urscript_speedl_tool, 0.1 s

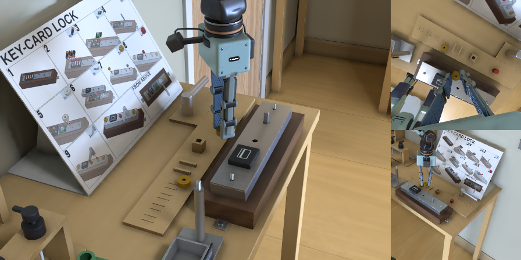R 36 553 832, 0 100 -1, -33 1 95, 26. Base. Camera 668, -2 56 83, 100 3 0

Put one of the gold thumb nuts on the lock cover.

speedl(in_tool([-0.264, 0.065, -0.027, 0.00, -0.04, -2.10]), a=5)
rq_move(223)
set_base([0.000, 0.000, 0.00])
